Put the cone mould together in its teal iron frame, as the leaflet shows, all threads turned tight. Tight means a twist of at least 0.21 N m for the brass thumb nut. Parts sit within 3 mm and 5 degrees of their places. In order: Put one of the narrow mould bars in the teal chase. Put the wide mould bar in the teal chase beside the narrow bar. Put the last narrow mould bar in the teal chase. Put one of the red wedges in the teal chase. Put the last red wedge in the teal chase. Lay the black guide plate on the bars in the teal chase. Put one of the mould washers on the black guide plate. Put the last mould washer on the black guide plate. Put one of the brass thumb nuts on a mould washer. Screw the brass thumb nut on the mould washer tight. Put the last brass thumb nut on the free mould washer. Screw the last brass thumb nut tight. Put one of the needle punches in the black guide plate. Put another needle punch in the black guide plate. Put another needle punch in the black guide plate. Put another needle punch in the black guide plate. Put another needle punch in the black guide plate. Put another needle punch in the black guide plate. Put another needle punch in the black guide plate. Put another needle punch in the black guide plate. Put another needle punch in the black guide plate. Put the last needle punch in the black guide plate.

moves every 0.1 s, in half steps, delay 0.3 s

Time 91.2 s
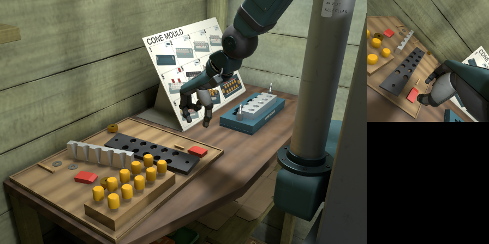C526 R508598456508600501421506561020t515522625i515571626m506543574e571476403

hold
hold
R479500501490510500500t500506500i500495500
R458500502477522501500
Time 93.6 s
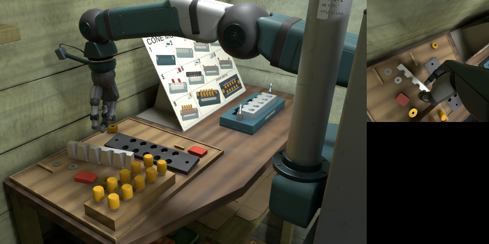C526 R449600451489578439527562574011t516528624i515565625m506543574e528534416

R500548498501500502500
R500542500
R500530500
R500524500
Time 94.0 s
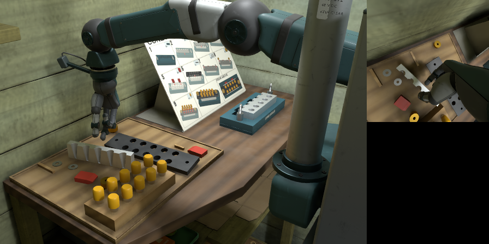C526 R449606451488579440525561575012t516528624i515566625m506543574e528533415

R500524500
R500522502
R501518504
R504510507
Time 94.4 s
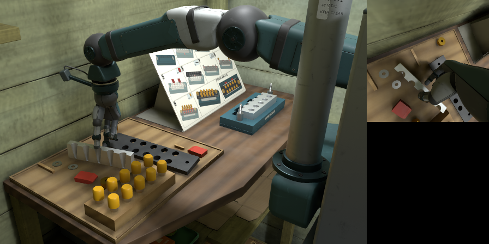C526 R449614451487579440525561575012t516528624i515566625m506543574e527536416

R506502510
R505498512t500501500
R504498511
R502498507
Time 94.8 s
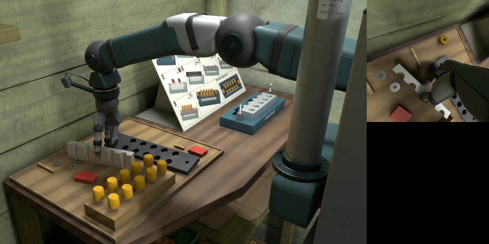C526 R450618452487579440525561575012t515527625i515566625m506543574e527538416

hold
hold
hold
hold
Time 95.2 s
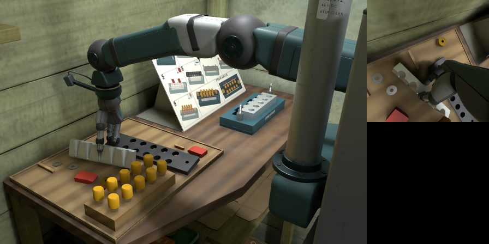C526 R450617454487579440525561575011t515528625i515566625m506543574e528539417

hold
R500496500t500505500
Rt500509498i501491498m500500499
R500496500t502520493i503479493m500500497
